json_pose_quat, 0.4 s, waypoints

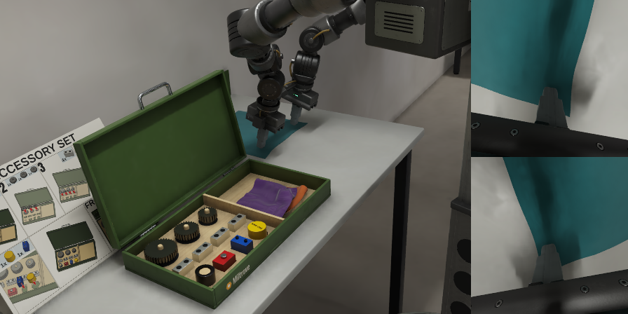R 618 -64 29, 25 6 -97, 94 22 26, 0. L 578 116 26, 25 6 -97, -94 -22 -25, 0. Base. Camera -640 1110 795, 72 -53 -46, -62 -78 -9
{"right": {"position": [0.618, -0.064, 0.029], "rotation": [0.081, 0.616, 0.776, 0.104], "gripper": 0.000}, "left": {"position": [0.578, 0.116, 0.026], "rotation": [0.101, -0.777, 0.617, -0.078], "gripper": 0.000}, "base": [0.000, 0.000, 0.000]}

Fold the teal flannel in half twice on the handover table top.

{"right": {"position": [0.618, -0.064, 0.015], "rotation": [0.081, 0.617, 0.776, 0.104]}, "left": {"position": [0.577, 0.117, 0.014], "rotation": [0.103, -0.776, 0.616, -0.081]}}
